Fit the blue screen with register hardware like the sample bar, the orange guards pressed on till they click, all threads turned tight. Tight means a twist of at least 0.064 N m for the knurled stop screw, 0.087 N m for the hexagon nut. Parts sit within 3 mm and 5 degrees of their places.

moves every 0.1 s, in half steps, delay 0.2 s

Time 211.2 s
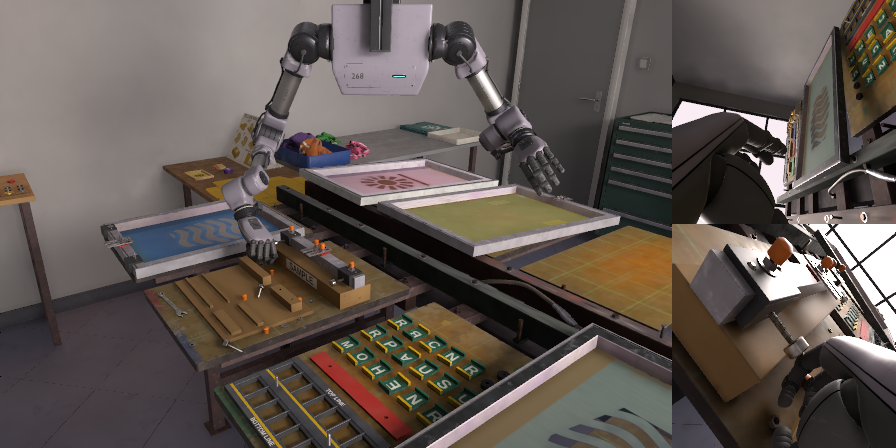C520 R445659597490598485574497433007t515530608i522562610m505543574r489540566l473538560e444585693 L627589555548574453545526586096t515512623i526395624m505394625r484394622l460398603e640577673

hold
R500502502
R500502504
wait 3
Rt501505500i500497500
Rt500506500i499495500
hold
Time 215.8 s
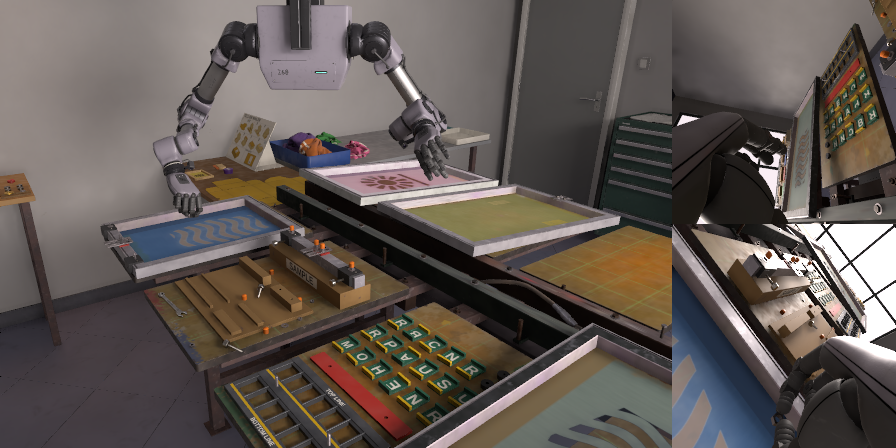C520 R384635632490598485574498433000t515536608i522555610m505544568r488541560l473539554e369574733 L566589590548574453545526585096t515512623i526395624m505394625r484394622l460398603e580577707

B491481500
hold
hold
hold
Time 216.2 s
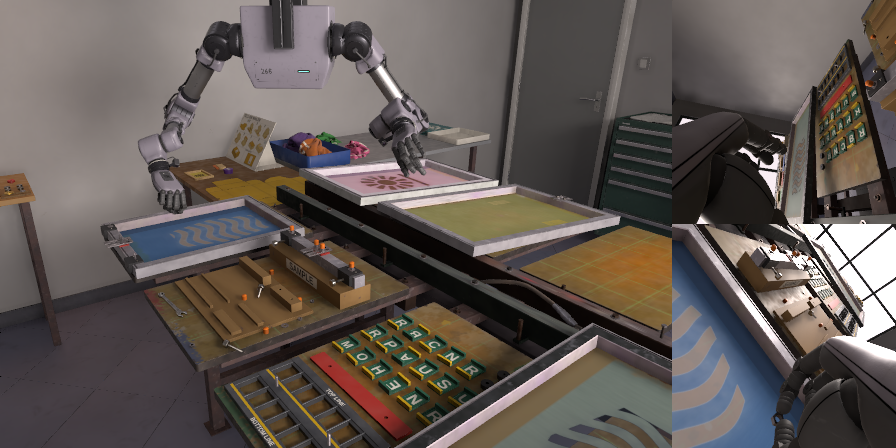C520 R372635639490598485574497433000t515536608i522555610m505544568r488541560l473539554e357574740 L554589597548574452545526585096t515512623i526395624m505394625r484394622l460398603e568577714

hold
hold
hold
R480500504502500498500
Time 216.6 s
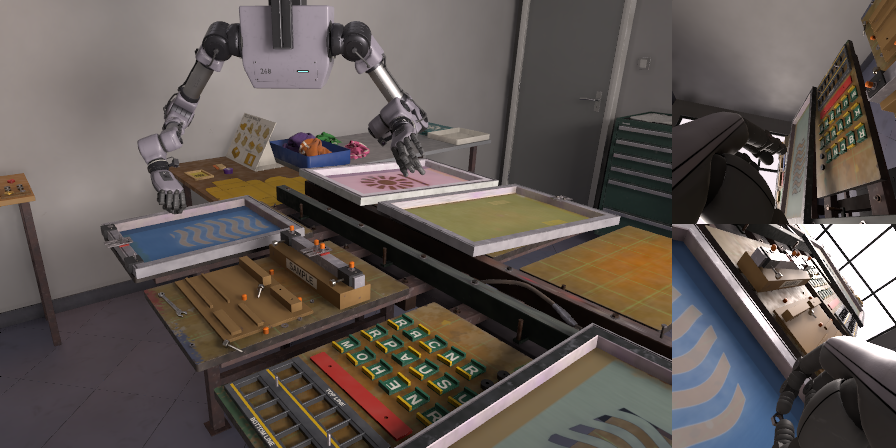C520 R372635639490598485574497433000t515536608i522555610m505544568r488541560l473539554e357574740 L554589597548574452545526585096t515512623i526395624m505394625r484394622l460398603e568577714

R457502508504500496500
R428502514507500495500
R414504518509500493500
R402504521511500493500
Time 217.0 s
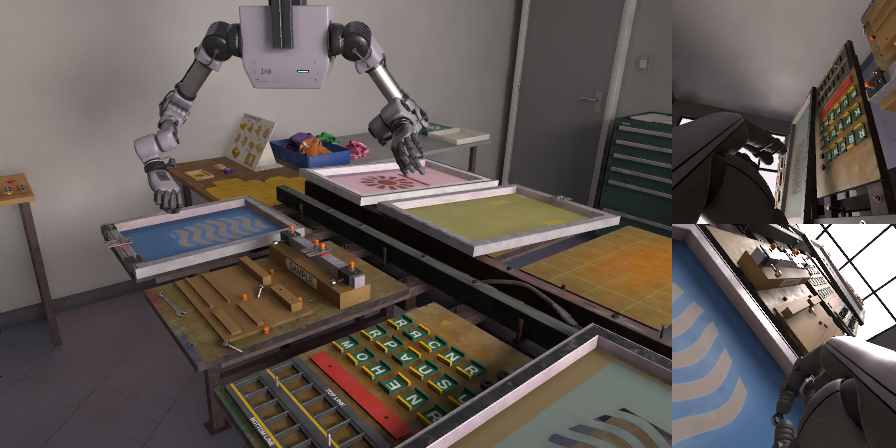C520 R368635640491599487574497433000t515536608i522555610m505544568r488541560l473539554e351570739 L554589597548574452545526585096t515512623i526395624m505394625r484394622l460398603e568577714

R394504520513500493500
R394502520513500491500
R394502520511500491500
R394502520511500491500
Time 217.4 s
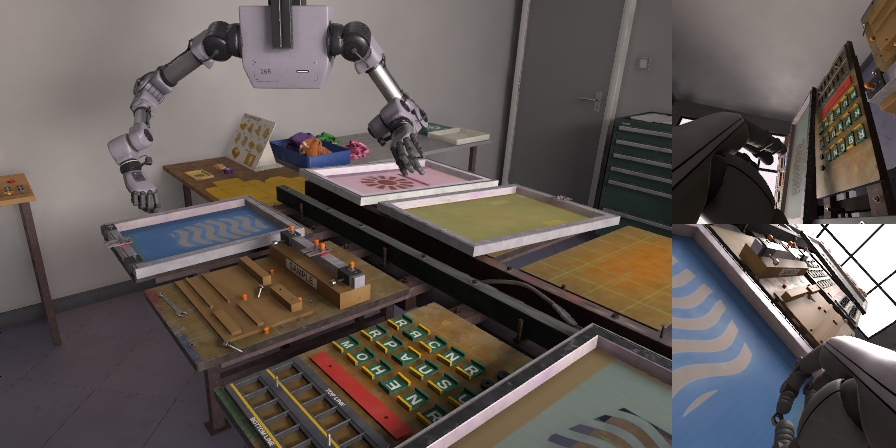C520 R348636644496600494574499433000t515536608i522555610m505544568r488541560l473539554e333550733 L553589597548574452545526585096t515512623i526395624m505394625r484394622l460398603e568577714

R398504521511500491500
R404502517511500493500
R420506515511500495500
R449518511506500497500
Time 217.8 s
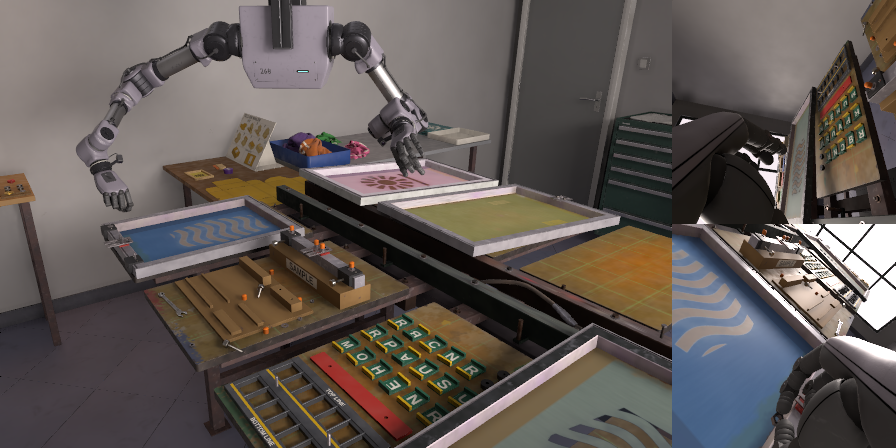C520 R326637649502600501574499433000t515536608i522555610m505544568r488541560l473539554e328544726 L554589597548574452545526585096t515512623i526395624m505394625r484394622l460398603e568577714

R477528506504500498500
R494522503
hold
hold
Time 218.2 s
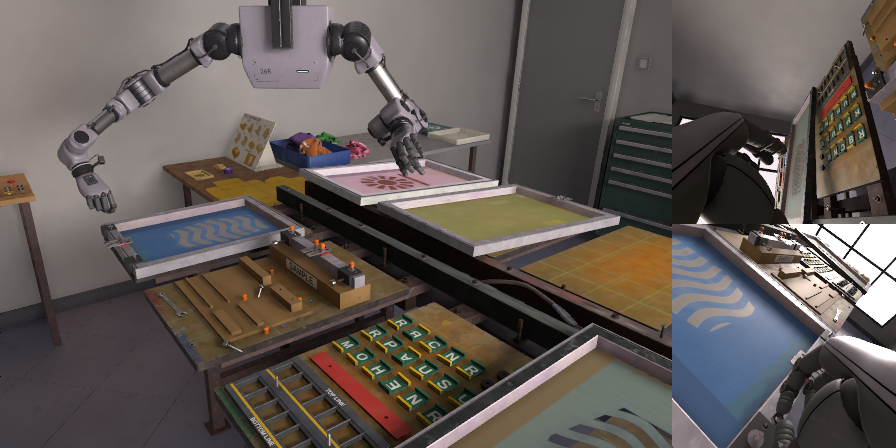C520 R315640651506600506574500433000t515536608i522555610m505544568r488541560l473539554e331552720 L553589597548574452545526585096t515512623i526395624m505394625r484394622l460398603e568577714

R500500500500500500500
hold
hold
hold
hold
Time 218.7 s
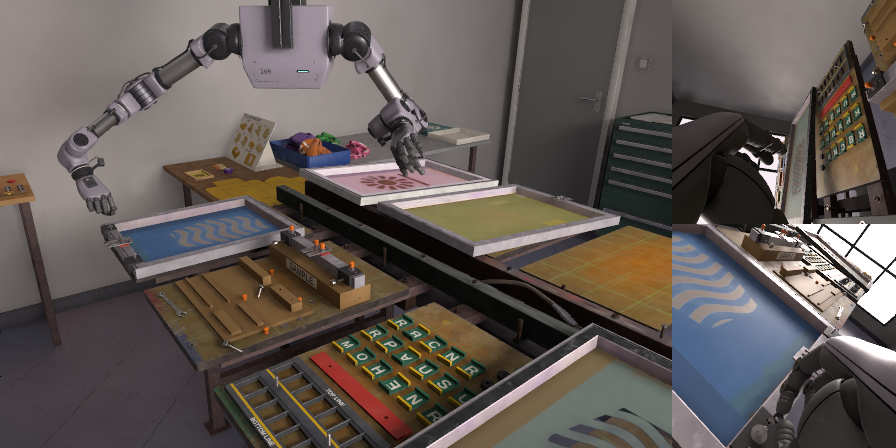C520 R314641651506600506574500433000t515536608i522555610m505544568r488541560l473539554e332553720 L554589597548574452545526585096t515512623i526395624m505394625r484394622l460398603e568577714

R502500498
hold
R502500498
R502500500
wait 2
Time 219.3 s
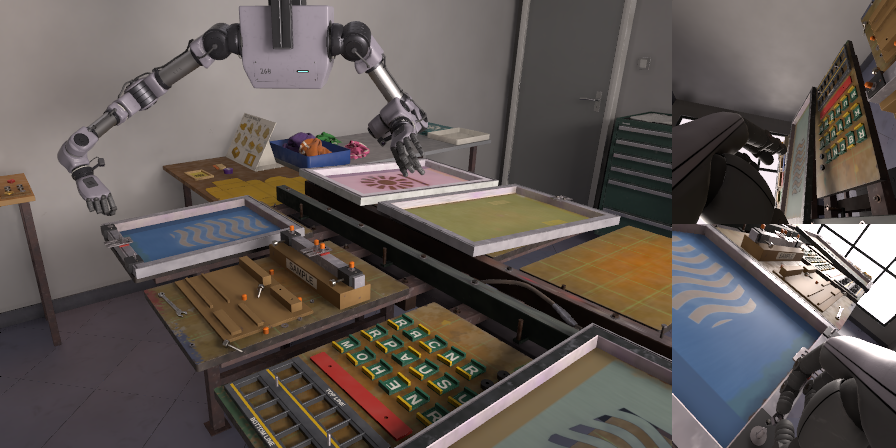C520 R315641651506600506574500433000t515536608i522555610m505544568r488541560l473539554e332554720 L554589597548574452545526585096t515512623i526395624m505394625r484394622l460398603e568577714

R498510502
R496520502500498498500
R500522502
R500516500
